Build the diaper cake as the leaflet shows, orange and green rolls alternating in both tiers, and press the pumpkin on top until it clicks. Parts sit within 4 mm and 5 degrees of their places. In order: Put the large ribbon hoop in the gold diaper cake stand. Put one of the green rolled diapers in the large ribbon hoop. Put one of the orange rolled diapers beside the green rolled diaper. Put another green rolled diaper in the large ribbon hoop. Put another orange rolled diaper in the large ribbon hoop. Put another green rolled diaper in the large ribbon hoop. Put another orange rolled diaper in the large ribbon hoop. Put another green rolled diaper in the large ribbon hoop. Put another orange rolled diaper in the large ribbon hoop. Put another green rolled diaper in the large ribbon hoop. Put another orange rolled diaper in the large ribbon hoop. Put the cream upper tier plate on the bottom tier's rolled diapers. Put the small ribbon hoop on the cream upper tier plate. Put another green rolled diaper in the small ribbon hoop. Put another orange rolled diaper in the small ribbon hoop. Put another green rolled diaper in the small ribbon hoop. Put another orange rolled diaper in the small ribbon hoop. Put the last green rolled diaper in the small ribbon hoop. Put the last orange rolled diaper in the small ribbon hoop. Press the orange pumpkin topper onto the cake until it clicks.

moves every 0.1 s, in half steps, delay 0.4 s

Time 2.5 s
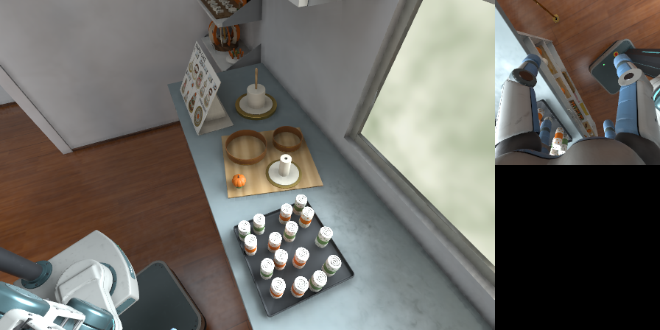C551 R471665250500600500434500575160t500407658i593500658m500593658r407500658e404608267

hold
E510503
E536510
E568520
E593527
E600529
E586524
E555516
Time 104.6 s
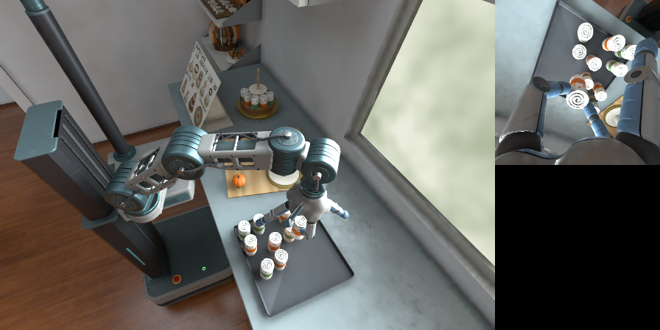C551 R536661339500600500490500600039t500471658i620500642m500529658r380500642e465603350

R502498613500492500500
R504496616500492500500
R504498616502492500500
R502498613502492500500
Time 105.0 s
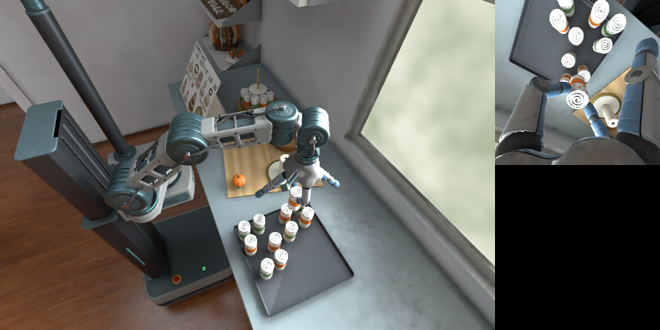C551 R536661360500600500485501599039t500471658i620500642m500529658r380500642e465603358

R502498613500492500500
R504498616500492500500
R504500616500492500500
R502500613500492500500e531504567
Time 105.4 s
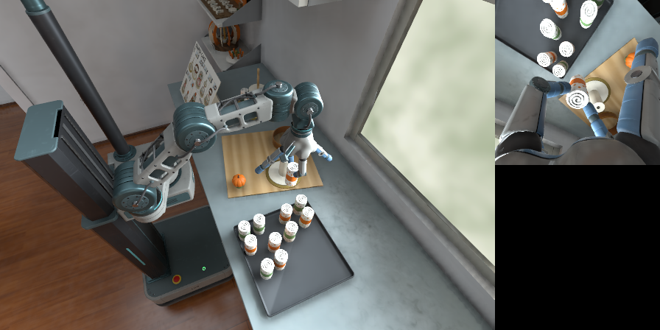C551 R537660384500600500480500598039t500471658i620500642m500529658r380500642e467603368

R502498613502492500500e531506567
R502500613502492500500
R501498607500492500500
R502500589
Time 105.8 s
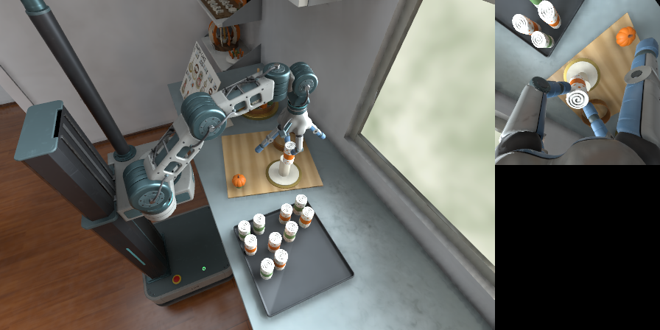C551 R537660408500600500474500597039t500471658i620500642m500529658r380500642e472603379

R501500565500496498500
R499498532
R500496512
R502500502
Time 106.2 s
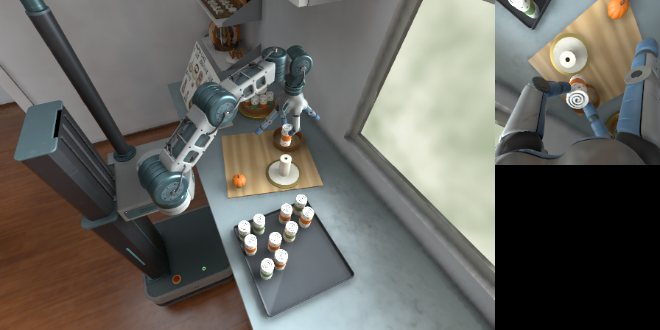C551 R537660432500600500469500595039t500471658i620500642m500529658r380500642e478604393

hold
hold
B500500499
B497500492
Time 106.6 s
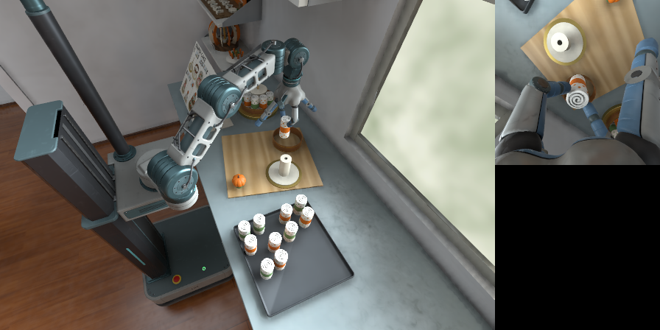C551 R537660441501600500467500594039t500471658i620500642m500529658r380500642e480603399

B492500478
R499498496 B487500461
B483501447
R500498498 B479501438
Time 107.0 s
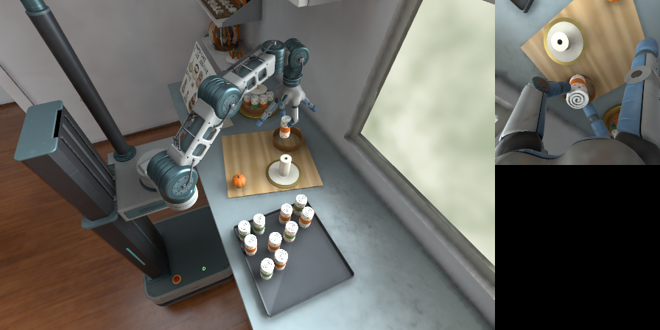C551 R537660441501600500467500594039t500471658i620500642m500529658r380500642e480604399

R500498498 B477501433
B477502432
B477502433
B479501441
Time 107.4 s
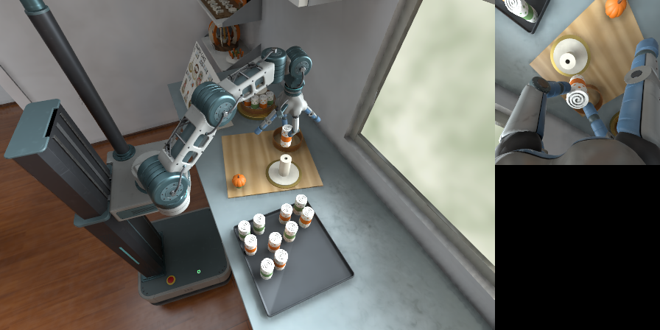C551 R537660424501600500477500597039t500471658i620500642m500529658r380500642e476603388

B483501451
B487501463
B492500477
R501500502 B496500493
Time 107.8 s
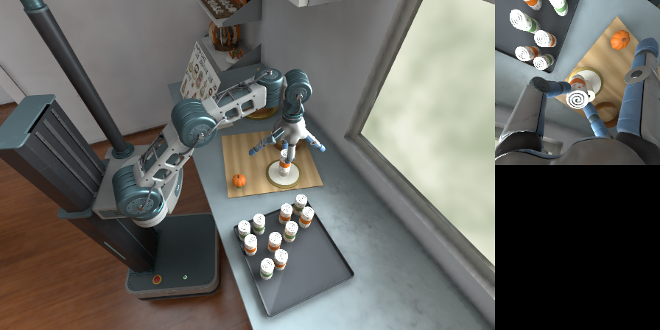C551 R531660392501600500498500600039t500471658i620500642m500529658r380500642e464603370

R502500506 B493500500
B483500501
B473500500
R496498499500500500500 B463500500
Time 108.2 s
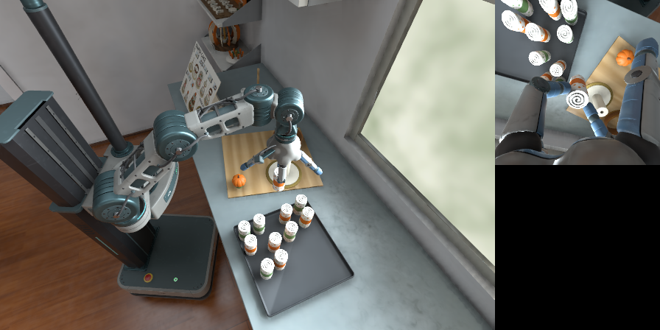C551 R525660375501600500510500599039t500471658i620500642m500529658r380500642e455604361

B455500500
B448500500
B442500500
B437500499
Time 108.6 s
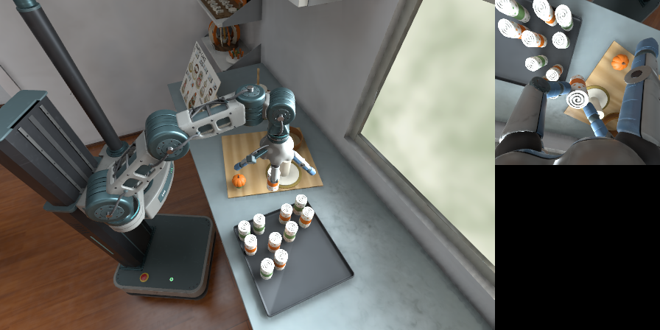C551 R518660376500600500510500599039t500471658i620500642m500529658r380500642e448603362

R498498501 B435500499
B434500499
B435500499
B438500499
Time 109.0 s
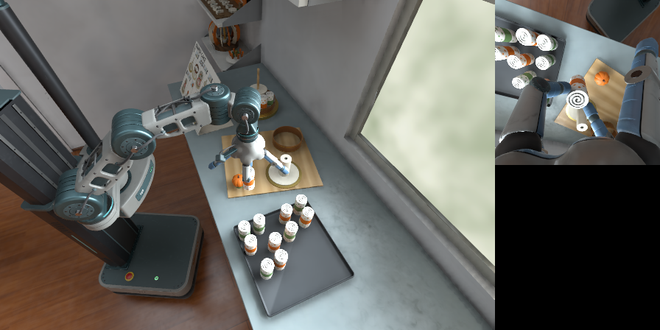C551 R495660377500600500510500599039t500471658i620500642m500529658r380500642e426604363

B443500499
B449500499
B457500500
B465500500
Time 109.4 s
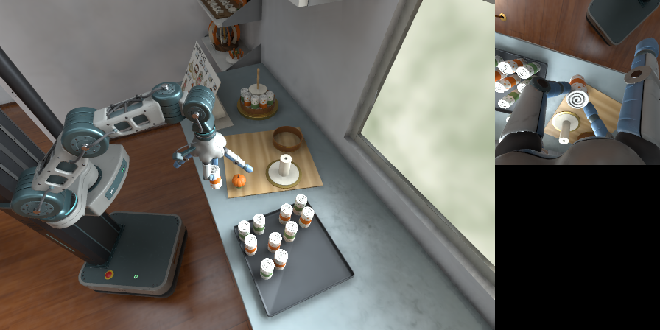C551 R466660379500600500510500599039t500471658i620500642m500529658r380500642e397603365

B474500500
B485500500
B495500502
B501500510
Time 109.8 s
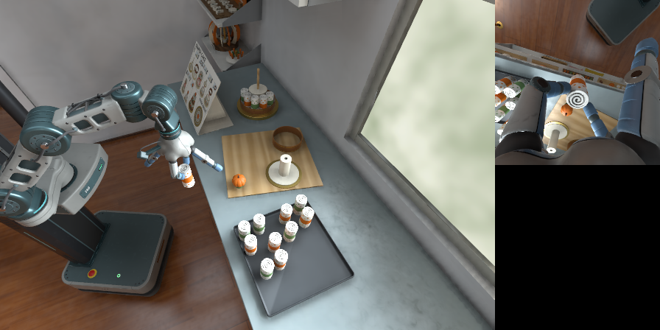C551 R443660381500600500511500599039t500471658i620500642m500529658r380500642e374603367

B503500525
B505500542
R499500504 B506500555
B506501563
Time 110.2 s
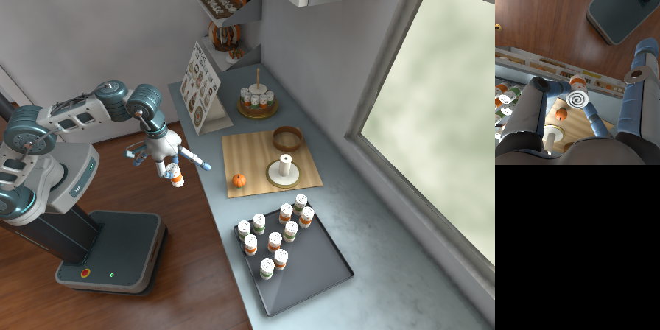C551 R436660382500600500511500599039t500471658i620500642m500529658r380500642e367603368

B507501568
B507501568
B506501565
R500500500 B506501559
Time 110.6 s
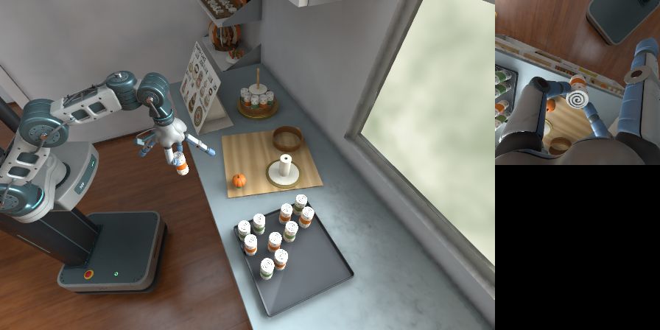C551 R438660399500600500499500600039t500471658i620500642m500529658r380500642e371604377

B505500549
B504500535
B502500520
R501498496 B502500507
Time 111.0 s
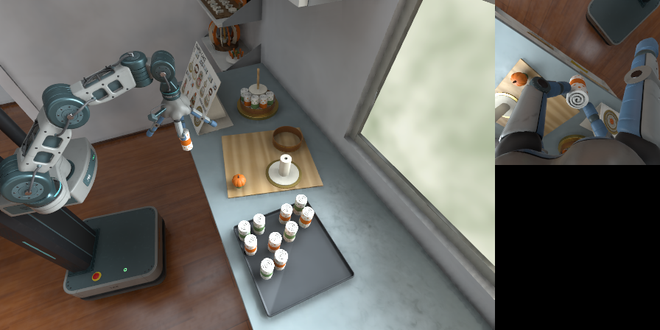C551 R437660429500600500478500598039t500471658i620500642m500529658r380500642e376603394

B508500500
B518500498
B528500499
B538500498
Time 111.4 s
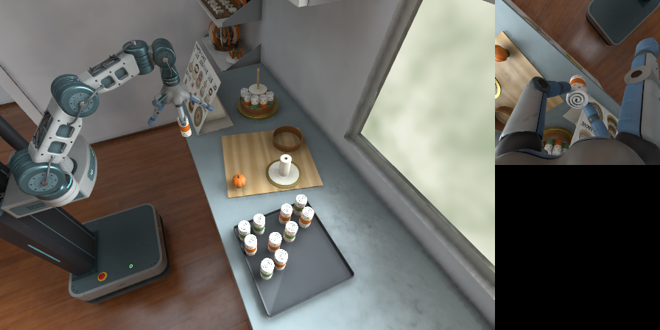C551 R433660446500600500467500594039t500471658i620500642m500529658r380500642e377603404

B547500498
B554500498
B559500499
B563500499
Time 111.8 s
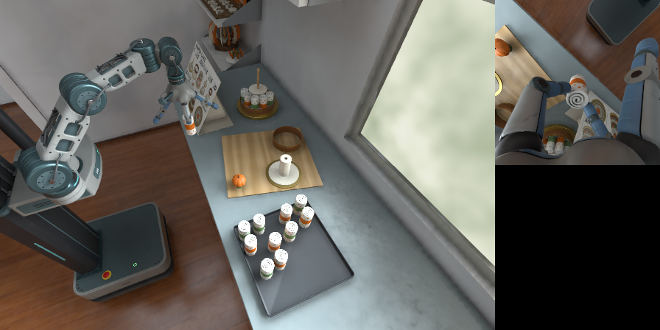C551 R442660449500600500467500594039t500471658i620500642m500529658r380500642e388603408

B566500499
B566500499
B564500499
B561500499
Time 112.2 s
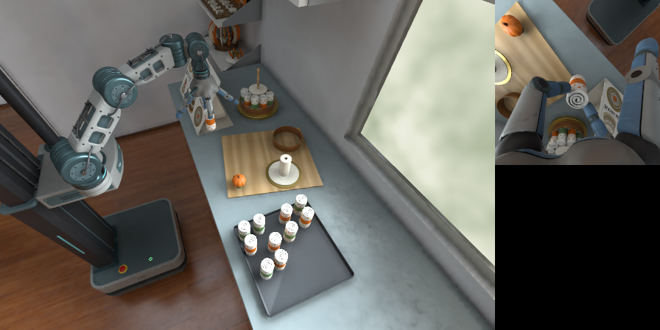C551 R465660457500600500467500595039t500471658i620500642m500529658r380500642e412603416

B556500499
B549500500
B542500500
B533500500
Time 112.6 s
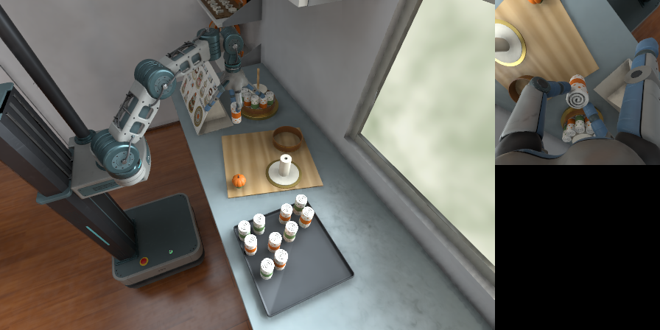C551 R493660467500600500468500595039t500471658i620500642m500529658r380500642e439603426

B522500500
B512500500
hold
hold
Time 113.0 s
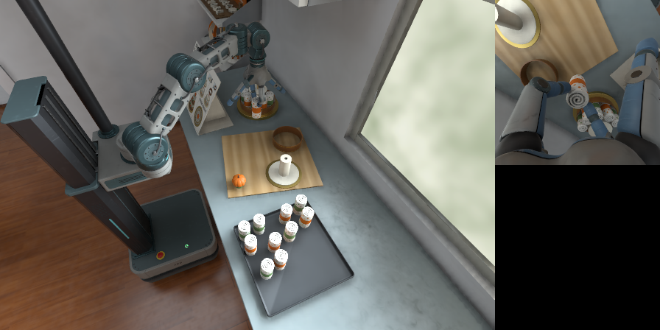C551 R511660473500600500468500595039t500471658i620500642m500529658r380500642e454603432

hold
hold
hold
R502500512500498500500 B500500500
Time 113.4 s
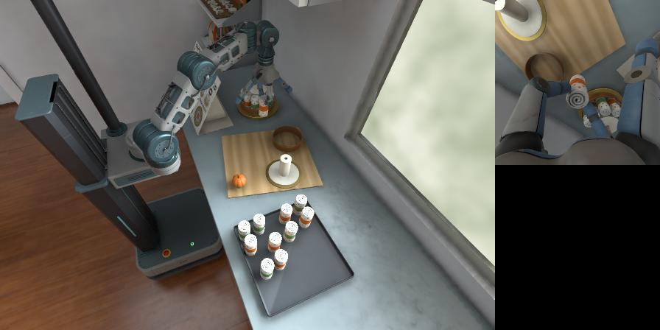C551 R517660475500600500468500595039t500471658i620500642m500529658r380500642e460603434

R506500529500496500500
R513500556500492500500
R518500577500488500500
R522500592500486500500
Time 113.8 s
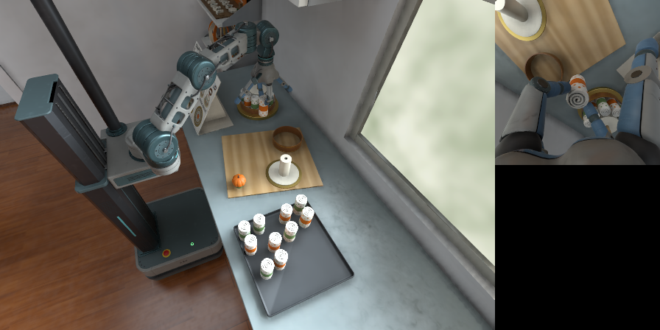C551 R517660475500600500468500595039t500471658i620500642m500529658r380500642e460603434

R523502600500484500500
R523500602500484498500
R523500602500484498500
R521500598500486498500
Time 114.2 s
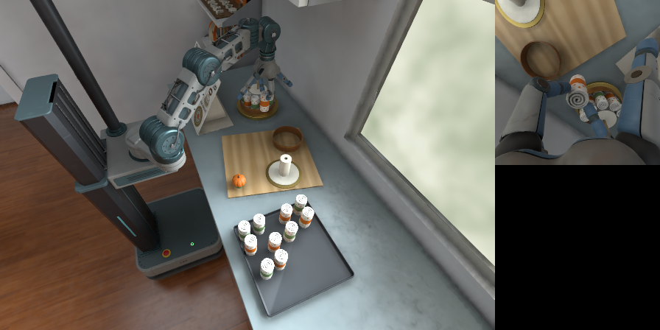C551 R519660486500600500463500593039t500471658i620500642m500529658r380500642e464604442

R522500590500486498500
R519500583502486498500
R516500579502488498500e507522586
R515502567500490498500e512534578
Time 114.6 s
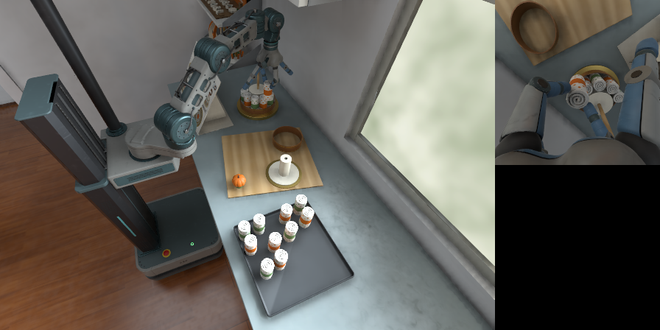C551 R524660507499600500452500588039t500471658i620500642m500529658r380500642e471603460

R511500552500492498500e512546560
R510502532e510548544
Re507528525
R501500504
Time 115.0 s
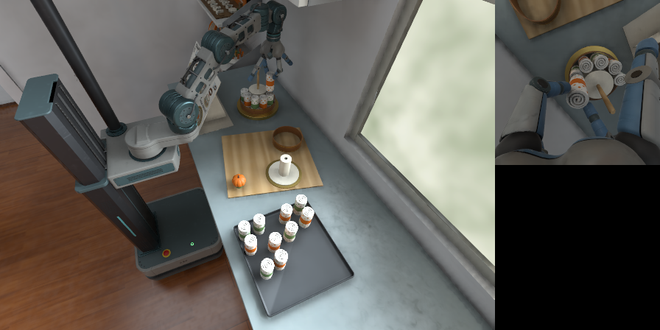C551 R528660527499600500443499582039t500471658i620500642m500529658r380500642e474609484

hold
hold
hold
hold
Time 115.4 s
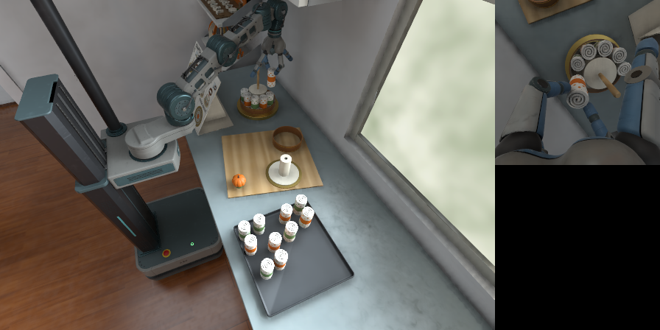C551 R529660533500600500441500581039t500471658i620500642m500529658r380500642e475615489

hold
R506502503
R509508505e507534523
R507530505e483498522
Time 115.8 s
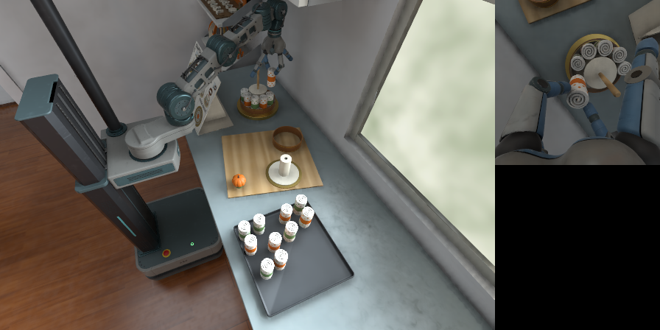C551 R529660533500600500441500581039t500471658i620500642m500529658r380500642e475615489

R502552502e468470512
R496566497e467466506
R495574491e472472498
R493576491e478478497
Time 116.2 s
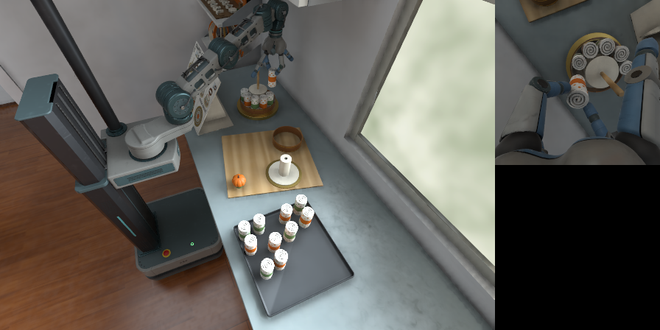C551 R531661534500600501441499581039t500471658i620500641m500529658r380500642e476619492

R495570495
R500558500
R502540498m500497499
R500520498t500501500m500499500
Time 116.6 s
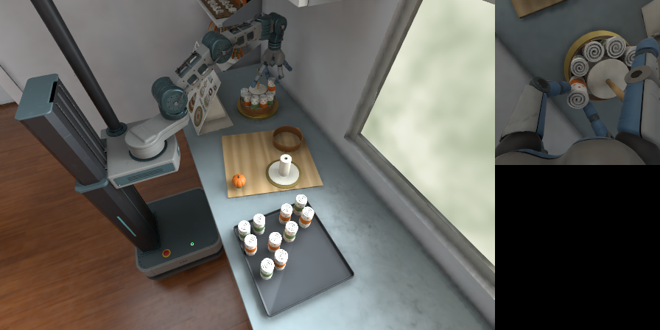C551 R530678532500600500441499581039t500471658i620500641m500529658r380500642e469613493

Rt500499500m500501500
Rt500497500m500503500
Rt500496500m500504500
Rt500498500
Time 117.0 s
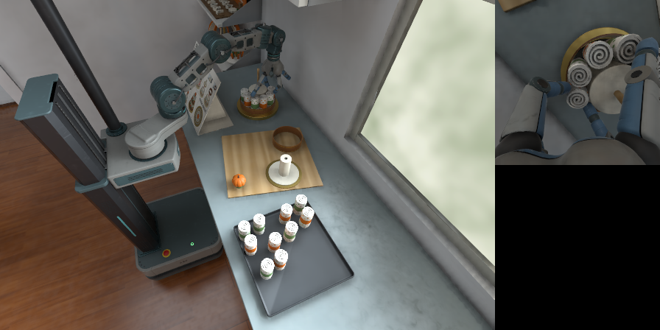C551 R530687532500600500441500581039t500471658i620500641m500529658r380500642e469614494

Ri502500498r498500498
Ri503500497r497500497
R500500500
Ri502500498r498500498
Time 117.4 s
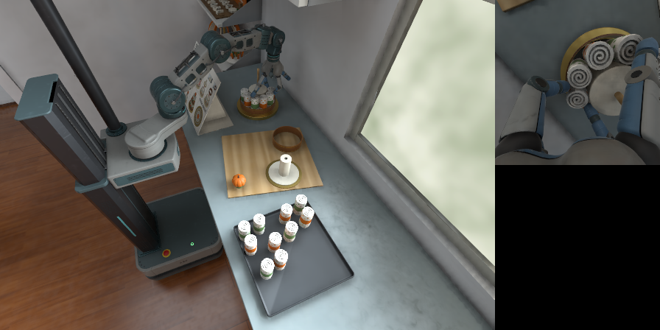C551 R530687532500600500441500581045t500468658i620500641m500532658r380500642e469614494

hold
Rr499500499
R500496500
R500484500
R501470496t500496500m500503500
R500456484500502500500
R501452464500506500500
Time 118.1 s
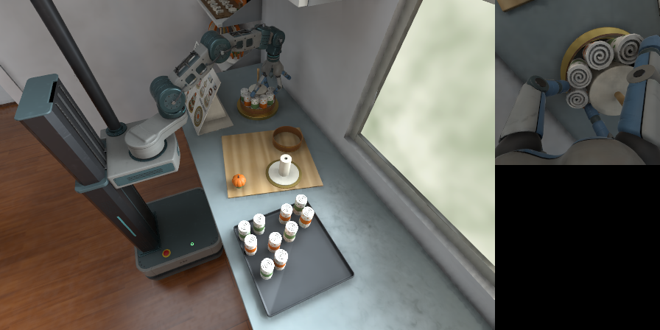C551 R530687532500600500441500581046t500467658i624500639m500533658r376500638e469614494

R503468432500514500500
R506488406500520500500
R506500394500522500500
R506502392498524502500e486472456
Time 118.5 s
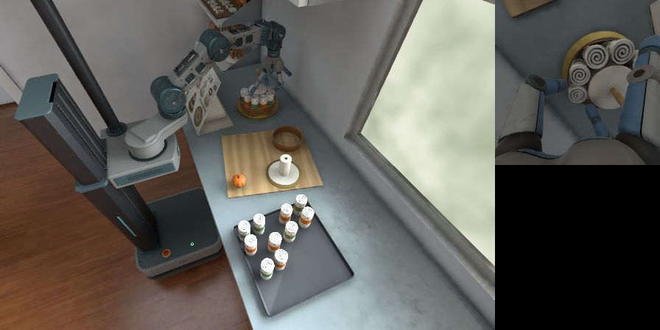C551 R530680530500600500442500581052t500464658i624500639m500535658r376500638e468611493

R506502390498524502500e490478456
R506502390498524500500e494480457
R507500388500524500500
R507502388500524500500
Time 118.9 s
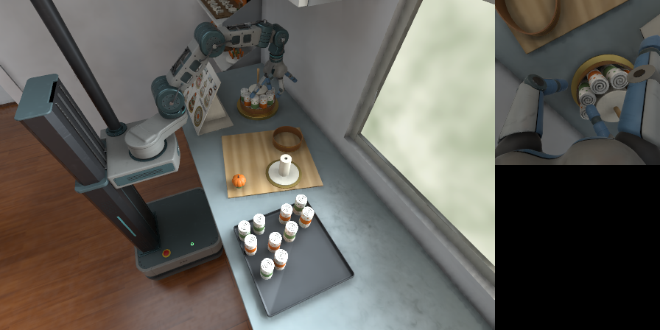C551 R531678511501600501454500589053t500464658i624500639m500536658r376500638e465602484

R508502390500524500500
R506502390498522502500
R506502390498522502500
R506502390500524500500
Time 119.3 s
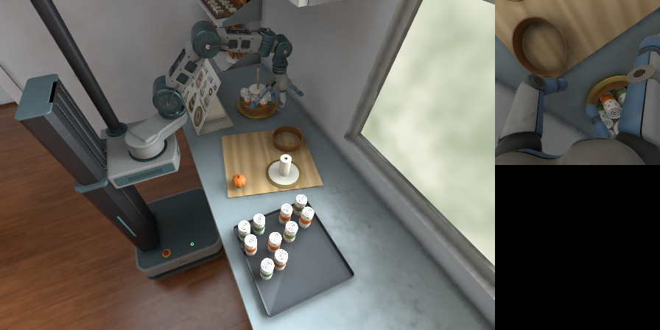C551 R533678484501600501473499596053t500464658i624500639m500536658r376500638e464597471

R507502388500524500500
R506502390500524500500
R506502390500524500500e512508453
R506502390500524500500
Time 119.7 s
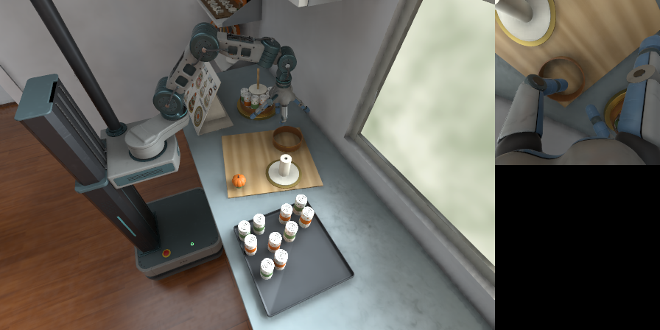C551 R535679464500600500487500599053t500464658i624500639m500536658r376500638e465595464

R506502390498522500500
R509504388498524500500
R506504390500524500500
R506502390500524500500
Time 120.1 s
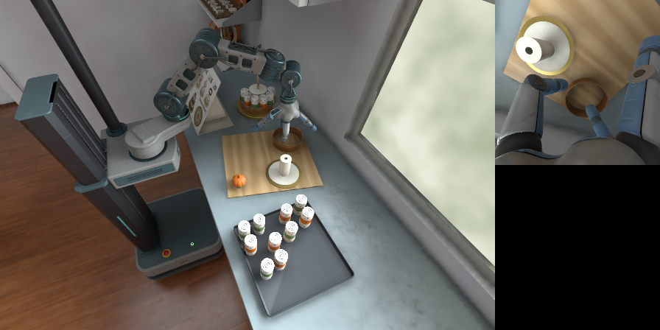C551 R536679440500600501505499600053t500464658i624500639m500536658r376500638e467595453

R506502390500524500500
R508502390500522500500
R506502390500522500500
R506502390498524500500
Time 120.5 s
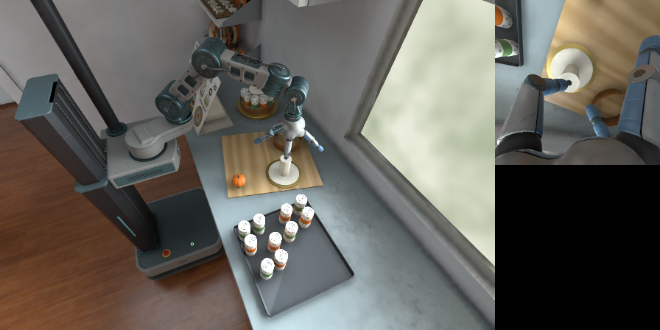C551 R538680414500600500524499597053t500464658i624500639m500536658r376500638e472598438

R506502390498524500500e521530434
R506502392500524498500e520536428
R506504394500522498500
R505504404500520500500
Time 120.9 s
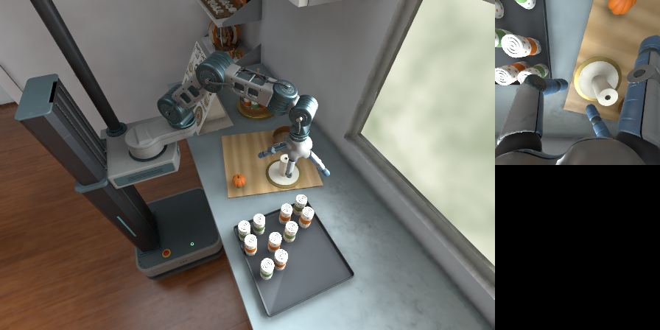C551 R540680394500600501538500592053t500464658i624500639m500536658r376500638e476601427

R505502432500514500500
R504500458498508498500
R500498482498504498500
R501500494
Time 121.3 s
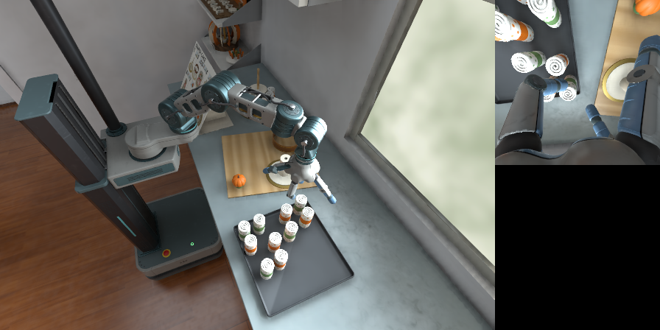C551 R541681369500600501555500584053t500464658i624500639m500536658r376500638e482610408

hold
hold
hold
B501500503
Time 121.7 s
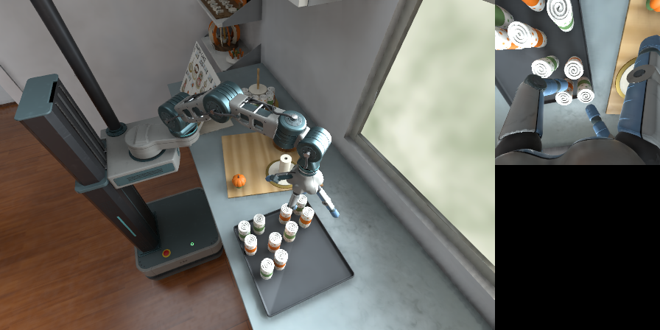C551 R542681363500600500558500581053t500464658i624500639m500536658r376500638e482611404

B502500509
B502500512
B502500508
B506500502
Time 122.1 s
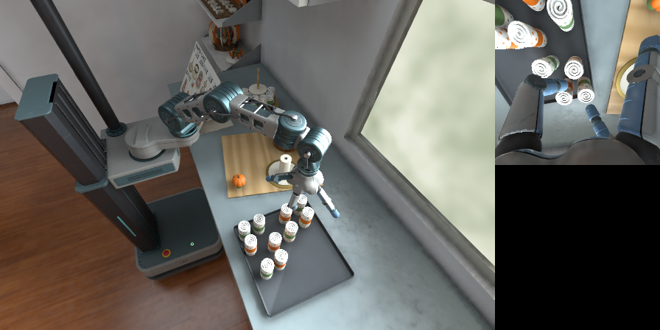C551 R542681363501600500558500582053t500464658i624500639m500536658r376500638e482611404

B511500499
B510500499
hold
hold
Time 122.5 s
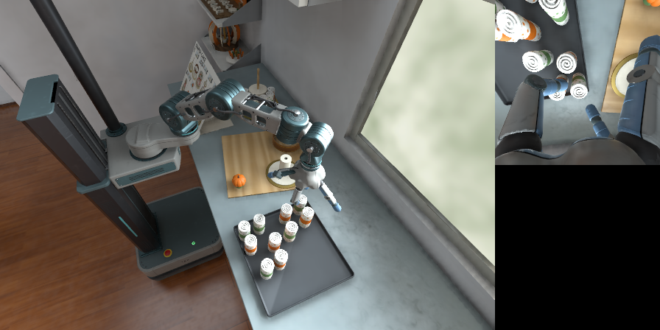C551 R545681368501600500556500583053t500464658i624500639m500536658r376500638e484611407

hold
hold
hold
hold
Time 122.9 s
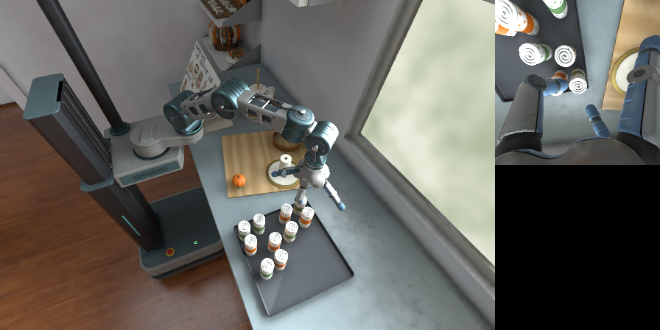C551 R547681369501600500556500583053t500464658i624500639m500536658r376500638e487611408

hold
hold
R498506502500496500500
R496516501500490500500
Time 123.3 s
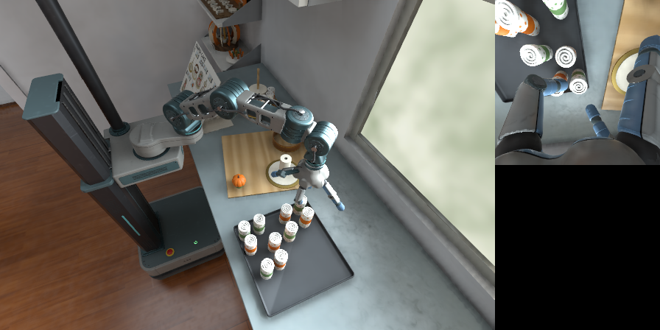C551 R547681369501600500556500583053t500464658i624500639m500536658r376500638e487611408

R496532501500486500500
R496546501500486502500t500507500m500493500
R496546501500490502500t500512500
R500536502t500508500m500493500
R500520500t500506499m500493499
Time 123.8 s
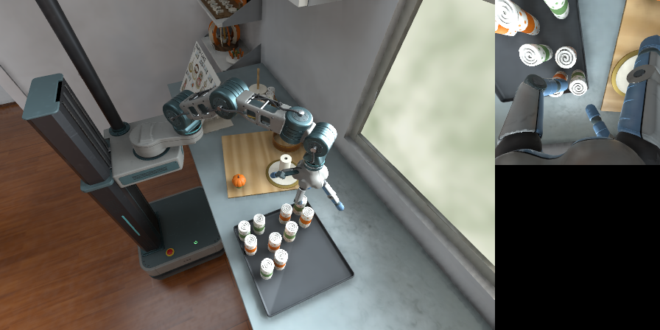C551 R547683369501600500552500585053t500464658i624500639m500536658r376500638e487612408

Rt500501499m500496498r501500501
Ri499500501r503500503
Ri498500502
Rm500497499
